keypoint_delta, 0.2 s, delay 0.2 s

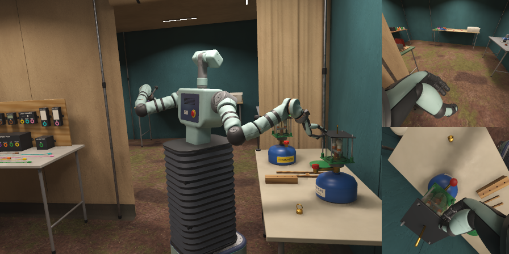R 610 318 1357, 98 18 -7, -17 98 14, 0, tips 13 38 103, 17 50 104, 4 51 104. L -270 250 2357, 66 74 15, 41 -19 -89, 30, tips 13 -18 104, 18 -61 105, 3 -60 105. Base. Camera 638, -1 18 98, 100 7 0

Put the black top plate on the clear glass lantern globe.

R500500500502491499499509501t500492500i500506500m500506500 L500500500502499496498501504t500500500i500500500m500499500 B500500500
